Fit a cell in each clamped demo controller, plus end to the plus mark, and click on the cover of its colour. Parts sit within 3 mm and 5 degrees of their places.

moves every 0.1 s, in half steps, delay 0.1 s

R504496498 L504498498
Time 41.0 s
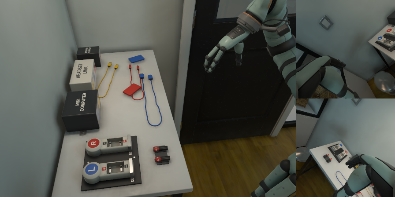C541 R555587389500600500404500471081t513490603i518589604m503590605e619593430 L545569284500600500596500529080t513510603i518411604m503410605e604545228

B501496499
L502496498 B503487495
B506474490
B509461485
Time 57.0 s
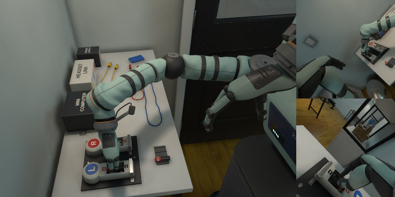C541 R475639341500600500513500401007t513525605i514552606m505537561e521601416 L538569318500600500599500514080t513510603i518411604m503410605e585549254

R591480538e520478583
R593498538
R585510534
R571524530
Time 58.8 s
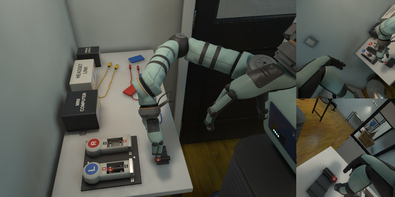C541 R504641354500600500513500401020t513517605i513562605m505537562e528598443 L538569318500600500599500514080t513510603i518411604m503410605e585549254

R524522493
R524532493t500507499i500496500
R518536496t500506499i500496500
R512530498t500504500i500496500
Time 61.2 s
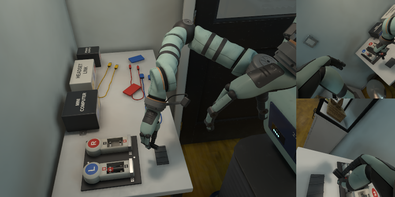C541 R499634355503600498441500420002t513529604i514551605m506537554e533585446 L538569318500600500599500514080t513510603i518411604m503410605e585549254

R474494509502570502500e497464466
R474496507502570502500e493468458
R472496507502570502500
R472498509502570500500
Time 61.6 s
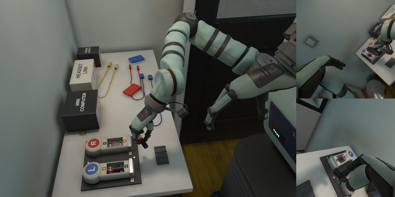C541 R493633358501600498408500460003t513529604i514551605m506538552e533577439 L538569318500600500599500514080t513510603i518411604m503410605e585549254

R474498509502570500500
R474498509502568500500
R474498509502568500500
R474498509502570500500
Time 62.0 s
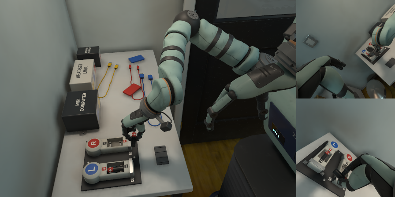C541 R486633360500600498401500511003t513529604i514551605m506538552e532571428 L538569318500600500599500514080t513510603i518411604m503410605e585549254

R474498509502570500500
R474500507502570500500
R474504509502568500500
R474506509502568500500
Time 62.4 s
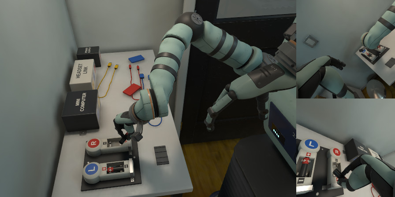C541 R480634362500600499420500560003t513529604i514551605m506538552e531568412 L538569318500600500599500514080t513510603i518411604m503410605e585549254

R474506509500568500500
R474508509500568502500
R476510511502562502500
R480510509500552500500
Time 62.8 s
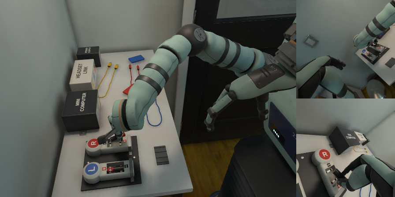C541 R473636364500600500461500592003t513529604i514551605m506538552e531571396 L538569318500600500599500514080t513510603i518411604m503410605e585549254

R488514506500536500500
R494516504500520502500
R500510502
Rt502509497
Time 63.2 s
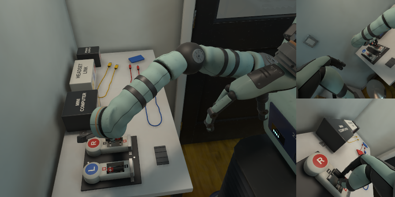C541 R469639365500600500489500599003t513529604i514551605m506538552e529580388 L538569318500600500599500514080t513510603i518411604m503410605e585549254

R504498502
hold
hold
hold
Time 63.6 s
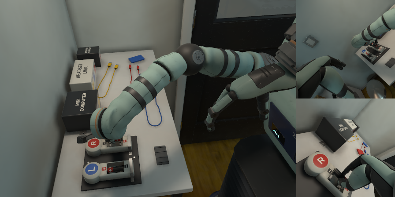C541 R469640364500600500489500599003t514529604i514551605m506538552e529580388 L538569318500600500599500514080t513510603i518411604m503410605e585549254

R502496504
hold
R504496504
hold
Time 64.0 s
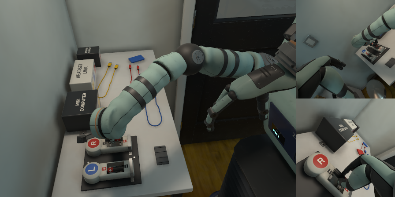C541 R469640365500600500489500599003t514529604i514551605m506538552e529580388 L538569318500600500599500514080t513510603i518411604m503410605e585549254

hold
hold
R504506502
R506516502
R506518502
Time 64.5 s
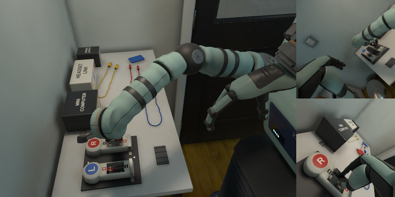C541 R469640365500600500489500599003t514529604i514551605m506538552e529580388 L538569318500600500599500514080t513510603i518411604m503410605e585549254

R506516502
R504512502
R502506502
R502502502
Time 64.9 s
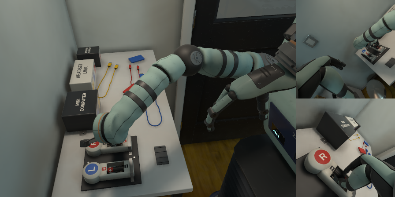C541 R470645365500600500489500599003t514529604i514551605m506538552e528581388 L538569318500600500599500514080t513510603i518411604m503410605e585549254

hold
hold
Rt501507498i501492497
R502498502t500502499i500497499
Rt500499500i500501500
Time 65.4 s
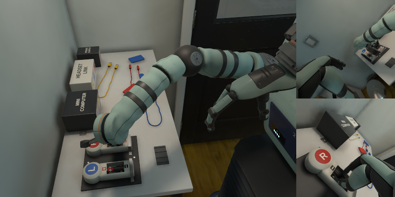C541 R470645365500600500489500599003t513529604i514551605m506538552e528582388 L539569318500600500599500514080t513510603i518411604m503410605e585549254

R502496502t500499500i500502500
R502492500t500499500
R502488502
R502480506t500498500
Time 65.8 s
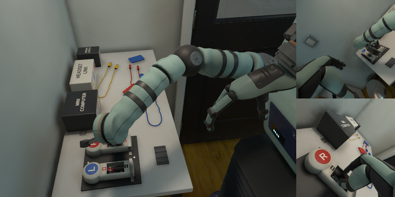C541 R470644365500600500489500599004t513529604i514552605m506538552e528581388 L538569318500600500599500514080t513510603i518411604m503410605e585549254

R500476508
R502484506
Rm500499504
Rt500499500m500498506
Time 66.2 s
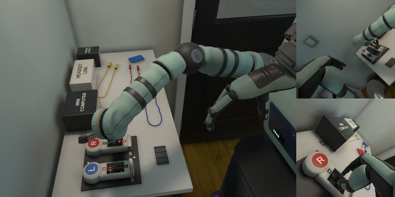C541 R470641366500600500489500599006t513527604i514553605m506538552e529580389 L539569318500600500599500514080t513510603i518411604m503410605e585549254

Rt500499501m500499507
Rt500501501i500499500m500500507
Rt500503500i500496500
R502498502t500505500
